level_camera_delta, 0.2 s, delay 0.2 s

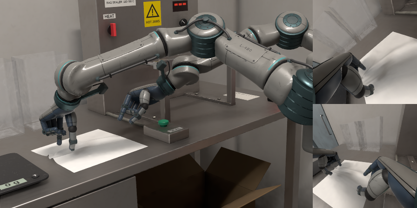R -102 358 1176, -48 70 -53, -73 1 68, 16, tips 15 23 122, 15 73 123, 6 36 86, -9 32 78, -18 32 69. L -265 391 1077, 1 100 -2, 69 -3 -72, 27, tips 15 -15 122, 15 -79 123, 7 -35 83, -8 -31 75, -17 -31 66. Camera 427, -1 26 96, 100 4 0

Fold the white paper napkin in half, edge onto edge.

R509496496499499500505t500498500i500503500m500500500l500500501 L504499505499499499512t500507500i500492500m500499504r500499502l500499505
